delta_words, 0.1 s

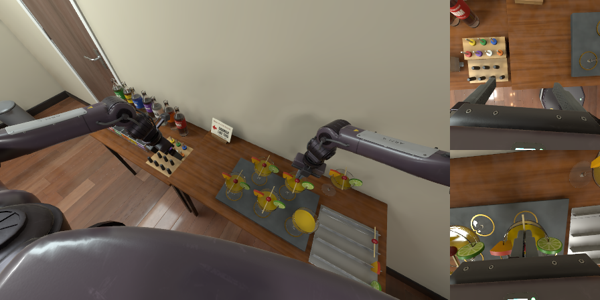R 329 657 327, 0 100 0, 86 0 -51, 3. L -236 581 411, 19 96 23, 78 0 -62, 110. Base. Camera 823, 0 81 58, 100 0 0

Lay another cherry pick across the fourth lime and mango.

R right 0 tipaway 0 open 12 L right 0 tipaway 0 B500500500
